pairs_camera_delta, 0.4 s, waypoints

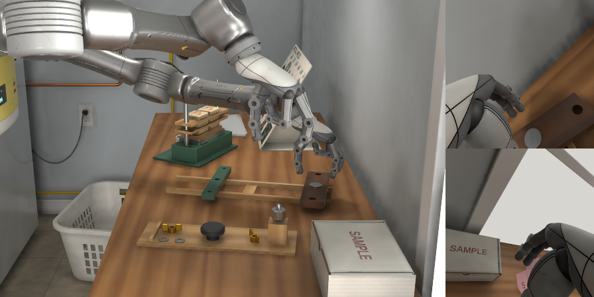R 99 -22 1169, 0 95 31, 86 15 -48, 66, tips 12 10 134, 26 92 136, 7 92 135, -11 44 71. L 235 55 1673, 1 95 31, -98 -6 20, 66, tips 12 -10 134, 26 -92 136, 7 -92 136, -11 -44 71. Base. Camera 639, 0 -95 -31

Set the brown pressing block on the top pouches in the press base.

R: position x=+0 y=+0 z=+0 rotation rx=-0.1 ry=+0.0 rz=+0.0 grip=+1 thumb thumb_x=+0 thumb_y=+0 thumb_z=+0 middle middle_x=+0 middle_y=+0 middle_z=+0 ring ring_x=+0 ring_y=+0 ring_z=+0 | L: position x=+0 y=+41 z=+14 thumb thumb_x=+0 thumb_y=+0 thumb_z=+0 index index_x=+0 index_y=+0 index_z=+0 middle middle_x=+0 middle_y=+0 middle_z=+0 ring ring_x=+0 ring_y=+0 ring_z=-1 | base forward=+0 left=+0 turn_left=+0.0
